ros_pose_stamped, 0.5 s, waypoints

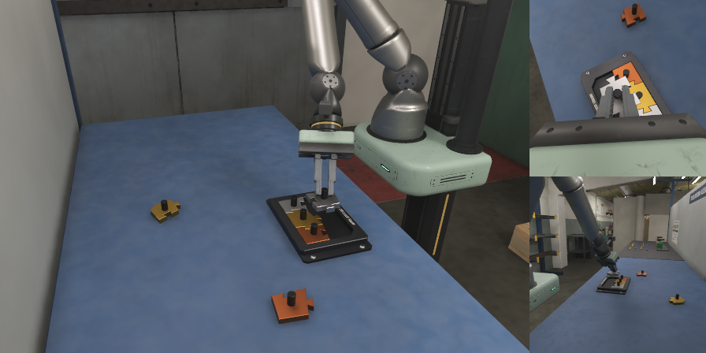R 400 283 87, 25 60 -76, 92 -39 0, 13. Base. Camera 748 951 517, -28 -84 -47, -95 31 0
pose: {position: {x: 0.3996, y: 0.2826, z: 0.0866}, orientation: {x: -0.782, y: -0.517, z: -0.290, w: 0.193}}
gripper: {position: 0.0133}
base: {forward: 0.0000, left: 0.0000, turn_left: 0.000}

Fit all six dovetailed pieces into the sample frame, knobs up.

pose: {position: {x: 0.3845, y: 0.2723, z: 0.0680}, orientation: {x: -0.737, y: -0.579, z: -0.275, w: 0.217}}
gripper: {position: 0.0003}
base: {forward: 0.0000, left: -0.0002, turn_left: 0.000}
